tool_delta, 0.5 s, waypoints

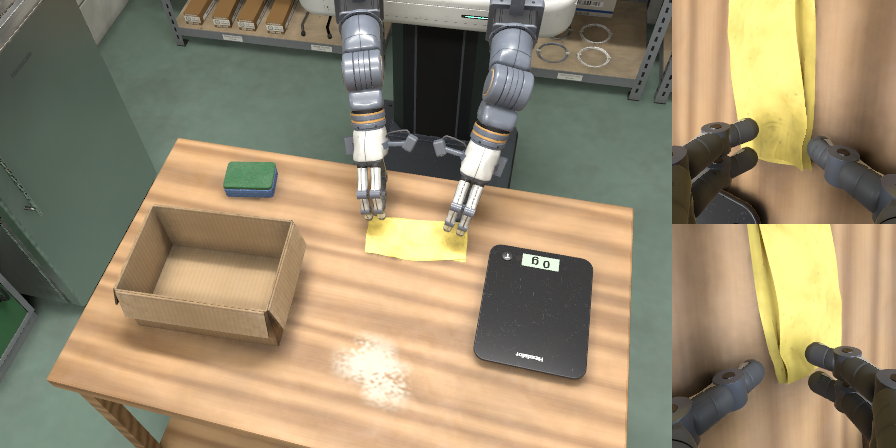R -7 963 730, 5 83 -56, -23 -54 -81, 30, tips 0 -23 145, 12 23 146, -12 25 147. L 132 963 691, -33 83 -45, 22 53 82, 34, tips 0 25 145, 12 -26 146, -12 -26 146. Camera 991, -7 81 58, 100 9 0

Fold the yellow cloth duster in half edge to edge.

R503511467499501501512t500493500i500505500m500503500 L503487468500500500506t500504501i500497500m500498500
